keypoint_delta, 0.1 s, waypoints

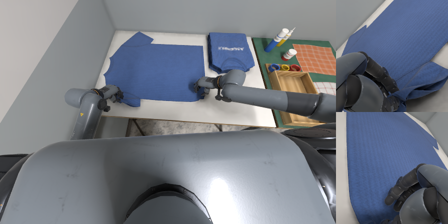R 193 591 360, -1 100 1, -76 -2 65, 23, tips 16 27 123, 25 66 125, 6 67 124, -14 66 121. L -277 565 298, 1 100 3, -33 3 -94, 0, tips 16 -45 121, 25 -58 124, 6 -58 123, -13 -54 121. Base. Head -3 69. Camera 630, 0 93 36, 100 0 0

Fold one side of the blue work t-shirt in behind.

R501501497507500496493500504t500495501i501505500m500505500r499505500 L500500501500500498500500498t505474486i498519492m500509496r500499500 B500500500
